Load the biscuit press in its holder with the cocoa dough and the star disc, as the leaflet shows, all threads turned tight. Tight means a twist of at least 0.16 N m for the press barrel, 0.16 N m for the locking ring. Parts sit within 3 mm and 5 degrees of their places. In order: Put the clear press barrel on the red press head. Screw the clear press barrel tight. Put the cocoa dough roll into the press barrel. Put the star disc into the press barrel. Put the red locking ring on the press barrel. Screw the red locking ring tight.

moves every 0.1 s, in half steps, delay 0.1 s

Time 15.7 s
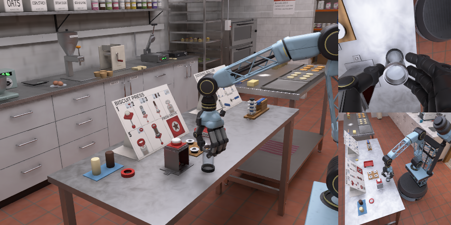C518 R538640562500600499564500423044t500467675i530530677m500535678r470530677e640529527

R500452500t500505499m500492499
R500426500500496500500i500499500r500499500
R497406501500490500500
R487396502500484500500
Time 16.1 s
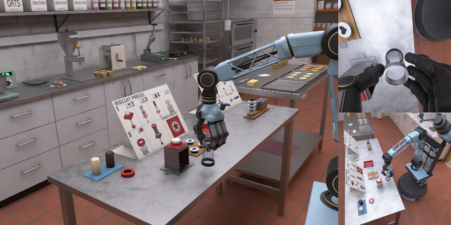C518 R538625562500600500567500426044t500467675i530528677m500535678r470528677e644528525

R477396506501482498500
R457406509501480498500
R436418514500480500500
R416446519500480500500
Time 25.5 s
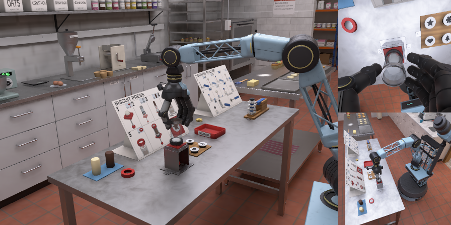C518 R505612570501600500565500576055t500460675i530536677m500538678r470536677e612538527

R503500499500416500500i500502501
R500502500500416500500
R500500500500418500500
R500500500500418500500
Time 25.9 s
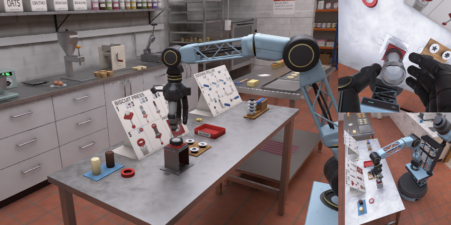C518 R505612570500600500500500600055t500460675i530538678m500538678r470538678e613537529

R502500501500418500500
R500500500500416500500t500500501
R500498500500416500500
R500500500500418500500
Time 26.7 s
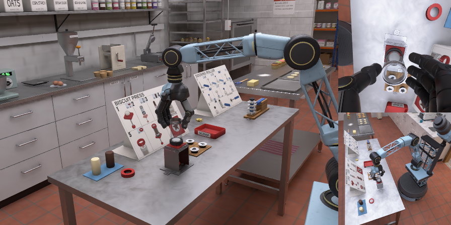C518 R505612570500600500407500537055t500460676i530538678m500538678r470538678e615537534

R502500501500418500500
R500500500500418500500
R500498500500418500500
R500500500500416500500
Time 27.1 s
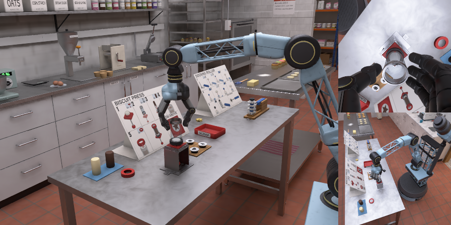C518 R505612570500600500405500468055t500460676i530538678m500538678r470538678e616537536

R499500502501416498500
R500500500501418498500
R500500500500418500500
R500500500500418500500
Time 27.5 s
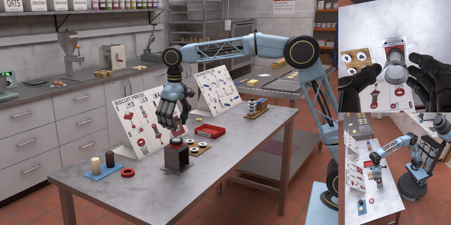C518 R505612570500600500443500418055t500460676i530538678m500538678r470538678e616537539

R500500500500418500500
R500500500500438500500
R502500501500472500500
hold
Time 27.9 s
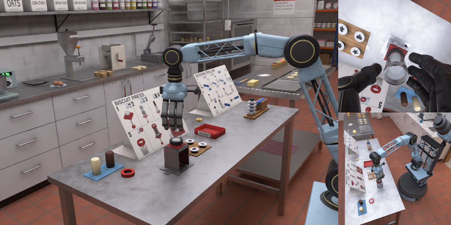C518 R505612570500600500475500403055t500460676i530538678m500538678r470538678e617538541

hold
Rt500501500i500499500m500499500r500499500
R500500500500502500500t500504500i500496500m500496500r500496500
R501500498500504500500t500506500i500495500m500495500r500495500
R501500498500510500500i500495500m500495500r500495500
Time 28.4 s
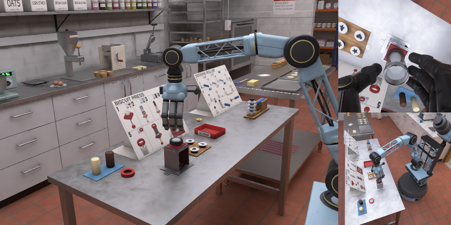C518 R505612570500600500474500403052t500462676i530536678m500537678r470536678e617538541

R501500498500514500500t500506500i500495500m500500499r500495500
R500500500500524500500t500502499i500499499m500499499r500499499
R500500500500538500500t500504498i500499499m500497499r500499499
R501500498500558500500t500506498i500498499m500495499r500499499
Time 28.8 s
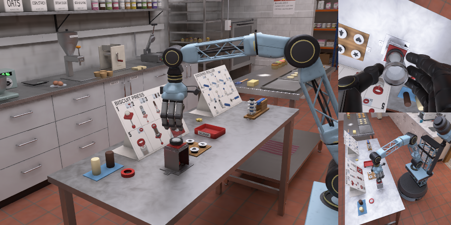C518 R505612570500600500460500408046t500466676i530531678m500536678r470531678e616537540

R501500498500576500500
R500498500500584500500t500506499m500494500r500497500
R500498500500584500500t500506499i500498500
R500500500500586500500m500493499
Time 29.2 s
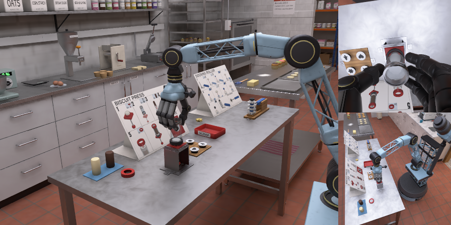C518 R505612570500600500413500451044t500468675i530530677m500535678r470529677e616537537

R500500500500586500500t500506499i500498500m500492499r500498500
R500500500500586500500i500498500
R501500498500584500500
R501500498500584500500t500507498r500499500
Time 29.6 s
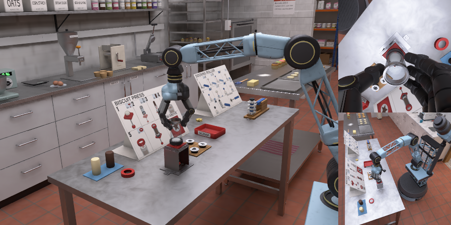C518 R505612570500600500400500506044t500468676i530528677m500535678r470528677e615537535

R500500500500586500500
R500500500500586500500
R500500500500586500500
R500500500500584500500m500491498
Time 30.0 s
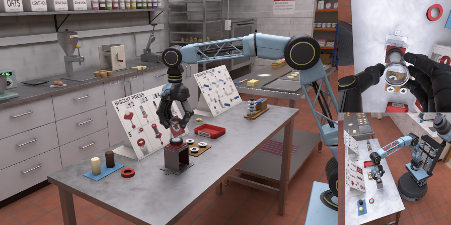C518 R505612570500600500429500571044t500468675i530527677m500535679r470527677e614537533

R499500502500584500500
R501502503500586500500
R500502500500586500500
R500500500500586500500
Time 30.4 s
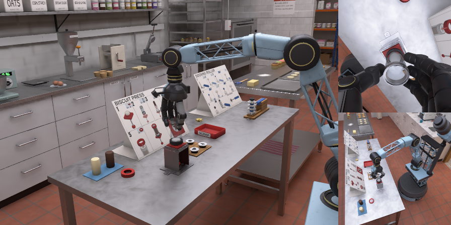C518 R505612570500600500486500599043t500468675i530527677m500535678r470527677e614537530

R499502502500586500500
R501502503500584500500
R500502500500584500500
R500502500500586500500
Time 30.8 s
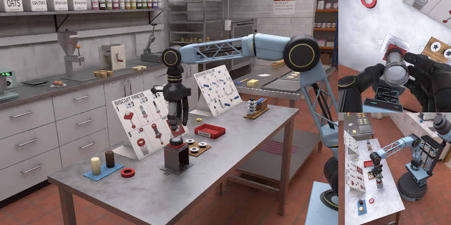C518 R505613570500600500541500591043t500468675i530527677m500535678r470527677e613537528

R500502500500586500500
R502500501500584500500
R502502501500584500500
R500502500500586500500
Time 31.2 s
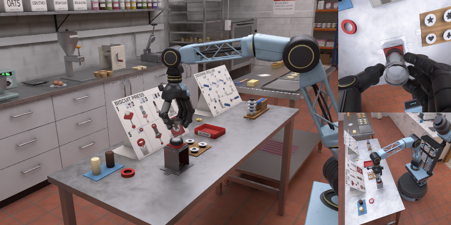C518 R505613570500600500591500541043t500468675i530527677m500535678r470527677e612537525

R500502500500586500500
R502502501500586500500
R502502501500568500500
R500502500500534500500
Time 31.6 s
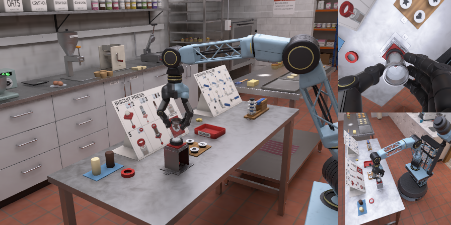C518 R505613570500600500598500482043t500468675i530527677m500535678r470527677e611538523

hold
hold
R502500501500496500500t500505499m500493499
R502500501501490498500t500502500m500497500
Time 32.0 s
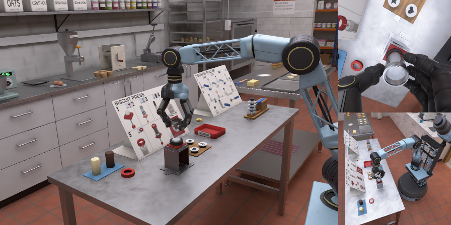C518 R505613570500600500598500478043t500468675i530527677m500535678r470527677e611538523

R502500501501482498500t500499500m500501500
R500502500500472500500i500501500r500501500
R502500501500456500500t500499500i500502500m500501500r500502500
R502500501500442500500m500501500
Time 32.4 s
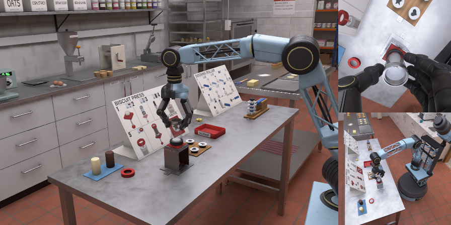C518 R505613570501600500600499500047t500466676i530528677m500536678r470528677e611538524

R502500501500430500500t500498500i500504500m500503500r500504500
R503500499500420500500t500494500i500508501m500505500r500508501
R503498499500418500500t500493500i500508501m500504500r500508501
R500498500500418500500t500493500m500501500
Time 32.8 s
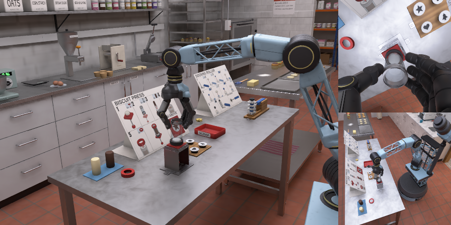C518 R505613570500600500588499547053t500463676i530533678m500539678r470533678e612537526

R500498500500418500500i500503500m500499500r500503500
R502500501500416500500t500499500i500502500m500498500r500502500
R502500501500416500500t500501500
R500500500500418500500t500502500
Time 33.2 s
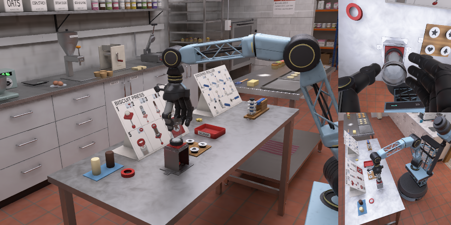C518 R505613570500600500543499590057t500458676i530537678m500539678r470537678e613537528

R500498500500418500500
R502498501500418500500
R500500500500418500500
R500500500500418500500
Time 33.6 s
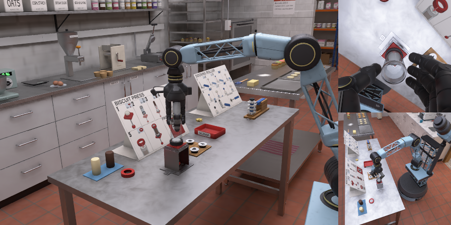C518 R505613570500600500482500598055t500459676i530538678m500538678r470538678e614537531

R500500500500418500500
R502500501500418500500
R500500500500418500500
R500498500501418498500
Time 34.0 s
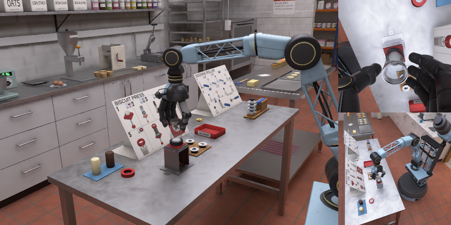C518 R505613570500600500423500563055t500460676i530538678m500538678r470538678e615537533

R500498500501416498500
R500500500500416500500
R502500501500418500500
R500500500500418500500
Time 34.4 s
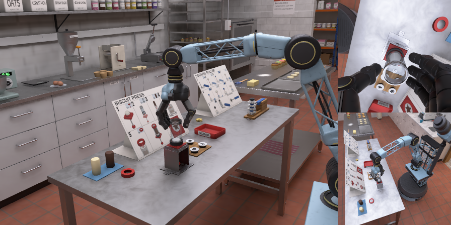C518 R505613570500600500400500505055t500460676i530538678m500538678r470538678e616537535

R500500500500418500500
R500500500500418500500
R500500500501418498500
R500500500501418498500
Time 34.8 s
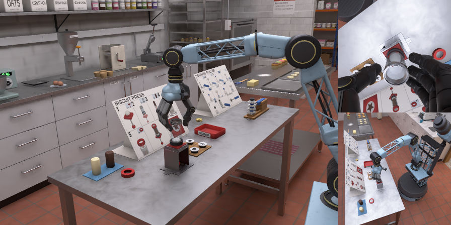C518 R505613570500600500416500446055t500460676i530538678m500538678r470538678e616537537

R500500500500418500500
R502500501500418500500
R500500500500418500500
R500500500500436500500
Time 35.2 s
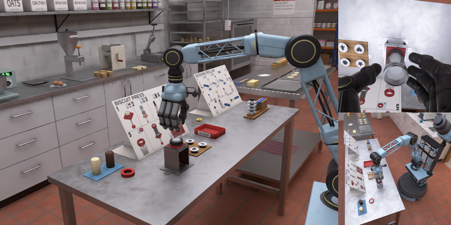C518 R505613570500600500457500410055t500460676i530538678m500538678r470538678e617537540

R500500500500470500500
hold
R500500500500500500500
hold
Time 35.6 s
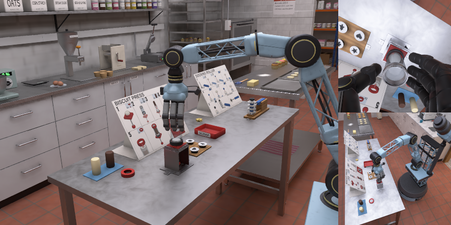C518 R505613570500600500477500403055t500460676i530538678m500538678r470538678e617537540

hold
R500500500500502500500t500503500i500497500m500496500r500497500
R500500500500504500500t500505500i500495500m500494500r500495500
R500500500500510500500
R500500500500514500500t500505500i500495500m500494500r500495500
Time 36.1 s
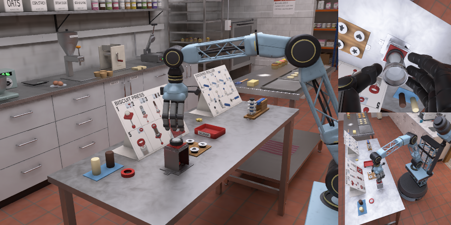C518 R505613570500600500472500404047t500463676i530533678m500534679r470533678e617537540

R499500502500524500500t500505500i500496500m500500499r500496500
R499500502500538500500t500501500i500499500m500498499r500499500
R500500500500558500500t500503499m500497499
R501500498500576500500t500505498i500499499m500494499r500499499
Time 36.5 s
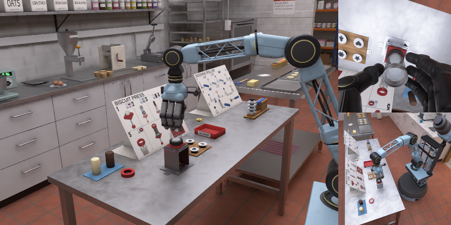C518 R505613570500600500447500415045t500465676i530531678m500534678r470531678e617537539

R500500500500584500500t500506498i500498499r500498499
R499500502500586500500t500506499i500497499m500493499r500497499
R501500503500586500500m500492499
R502500501500584500500
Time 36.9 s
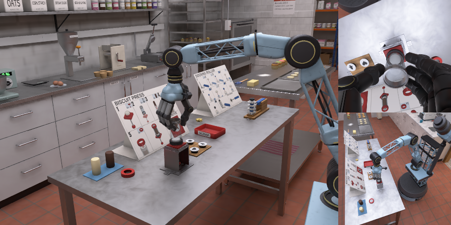C518 R505613570500600500407501464043t500468675i530529677m500534678r470529677e616537537

R502500501500584500500t500505499i500498500m500491499r500498500
R500502500500586500500
R500502500500586500500t500506499
R500502500500586500500
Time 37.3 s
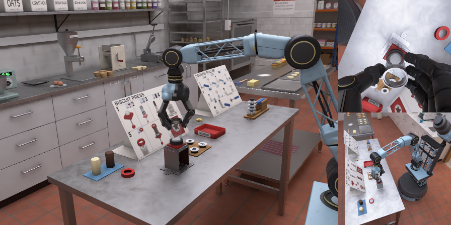C518 R505613570500600500404500528043t500468675i530527677m500534678r470527677e615537534

R502502501500586500500
R502502501500584500500
R500502500500584500500
R500502500500586500500
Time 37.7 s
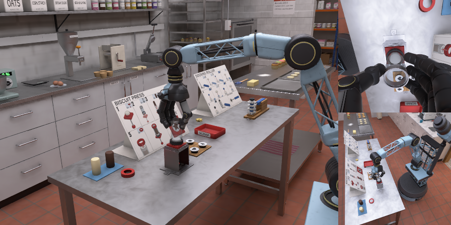C518 R505613570500600500446500584043t500468675i530527677m500535679r470527677e615537532

R500502500500586500500
R502502501500586500500
R502504501500586500500
R503504499500584500500
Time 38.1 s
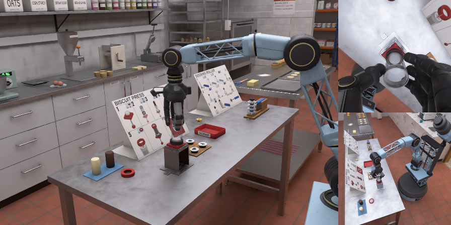C518 R505613570500600500509500600043t500468675i530527677m500534679r470527677e614537530

R501504498500584500500
R500504500500586500500
R502504501500586500500
R502504501500584500500
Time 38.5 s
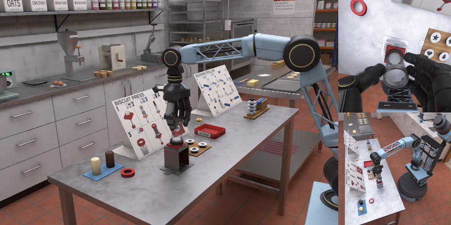C518 R505613570500600500561500579043t500468675i530527677m500534679r470527677e613537527

R502504501500584500500
R500504500500586500500
R500502500500586500500
R500502500500586500500
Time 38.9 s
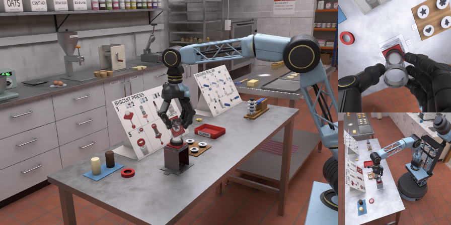C518 R505613570500600500598500519043t500468676i530527677m500534679r470527677e612537525

R501502498500584500500
R501502498500568500500
R501502498498536499500
hold
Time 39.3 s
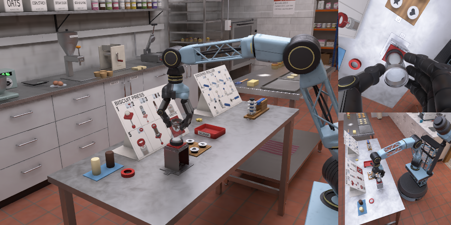C518 R505613570500600500598500479043t500468676i530527677m500534679r470527677e611538523

hold
R499502497
R498502499500496500500t500503499m500495499
R499502497502492501500t500501500m500499500
R501502498502486501500t500499500i500501500m500501500r500501500
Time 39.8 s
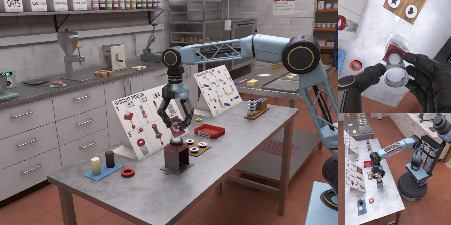C518 R505613570500600500598500480043t500468676i530527677m500534679r470527677e611538523

R501500498500480500500
R499502497500466500500t500499500i500502500m500501500r500502500
R501500498500450500500t500499500i500502500m500501500r500502500
R503500499500436500500t500495500i500505500m500505500r500505500
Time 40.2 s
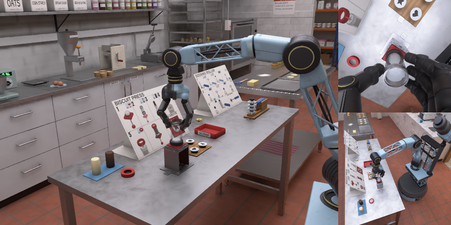C518 R505613570500600500600500500047t500466676i530528677m500536679r470528677e612537524

R502500501501424498500t500493500i500508501r500508501
R500500500501416498500t500493500m500503499
R500500500500414500500t500494500i500505501m500499499r500505501
R501498498500414500500t500498500i500503500r500503500
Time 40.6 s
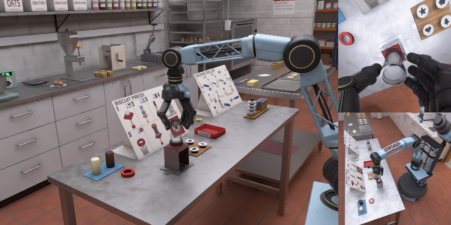C518 R505613569500600500583499555057t500460676i530535678m500540679r470535678e613537526

R501498498500416500500t500501500i500502500r500502500
R500500500500416500500
R502500501500414500500
R503500499500414500500
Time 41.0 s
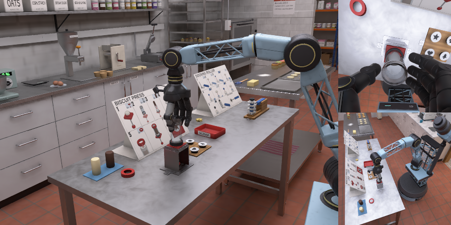C518 R505613569500600500525500597056t500459676i530538678m500538678r470538678e614537529

R501500498500416500500
R500500500500416500500
R500498500500416500500
R500498500500416500500
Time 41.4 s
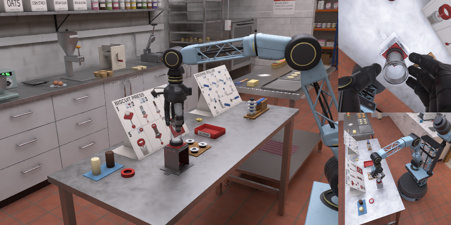C518 R505613569500600500462500593055t500460676i530538678m500538678r470538678e615537531

R500500500501414498500
R500500500501414498500
R502500501500416500500
R502500501500416500500
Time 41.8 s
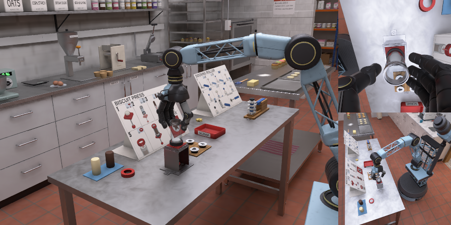C518 R505613569500600500418500557055t500460676i530538678m500538678r470538678e615537533

R500500500500416500500
R498500499500414500500
R500500500500414500500
R502500501501416498500
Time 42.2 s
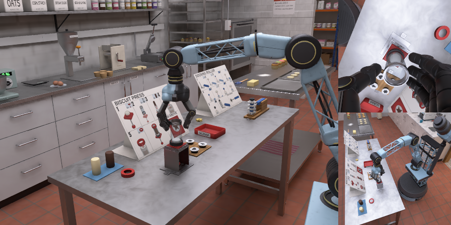C518 R505613569500600500400500496055t500460676i530538678m500538678r470538678e616537536

R500500500501416498500
R500498500500416500500
R500500500500414500500
R502500501500414500500
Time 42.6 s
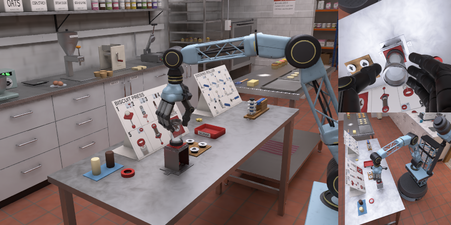C518 R505613569500600500422500437055t500460676i530538678m500538678r470538678e617537538

R500500500500416500500
R499500502500416500500
R499500502500416500500
R500500500500416500500
